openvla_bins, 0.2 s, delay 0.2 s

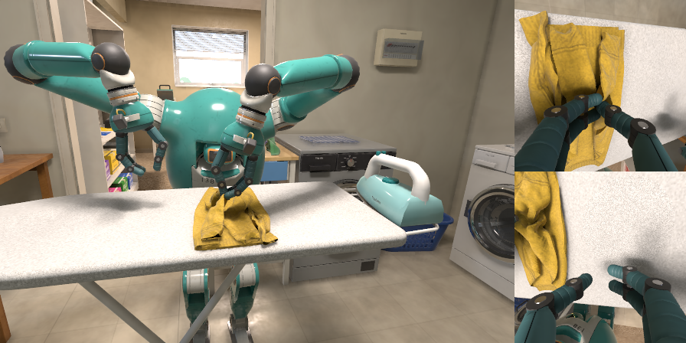R -254 -11 670, 21 93 31, -96 25 -9, 20, tips 0 -19 145, 12 18 146, -12 18 146. L -66 40 620, -33 92 21, -93 -28 -23, 0, tips 0 4 146, 12 -5 147, -12 -6 148. Camera 1165, 2 -96 -28

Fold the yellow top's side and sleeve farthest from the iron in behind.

128 128 128 128 128 128 41 128 128 128 128 128 128 128 128 128 131 129 129 128 128 128 1 128 128 128 128 128 128 128 128 128
